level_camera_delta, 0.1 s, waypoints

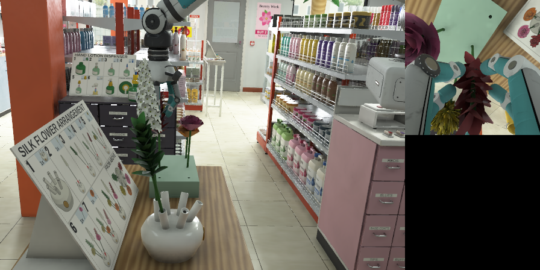R -116 242 1071, 2 100 4, -95 1 31, 43, tips 0 -28 146, 29 -10 147, 19 24 146, -18 24 146, -29 -10 146. Base. Camera 467, 1 28 96, 100 -4 0

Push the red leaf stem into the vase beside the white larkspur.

R499442495500500500485t500511495i481507491m488486492r512484491l518507492 B501500500
